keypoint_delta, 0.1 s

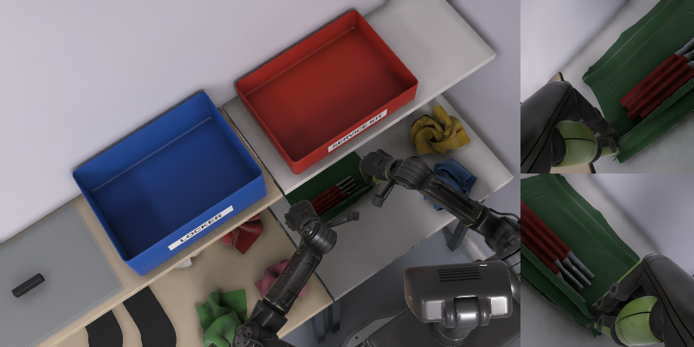R 122 1895 729, 0 100 1, -72 -1 70, 0, tips 15 39 125, 24 50 125, 3 46 125, -13 47 122, -28 49 110. L -54 1894 608, 0 100 0, 44 0 -90, 0, tips 14 -41 126, 18 -53 126, 4 -49 126, -13 -47 122, -28 -49 109. Base. Camera 1932, -9 92 37, 100 10 0

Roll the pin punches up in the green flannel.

R500493499t503526489i496487495m502494497r500500500l500500500 L500493499500500499500500499t504471489i501518493m501507496r500499500l500500500 B500500500
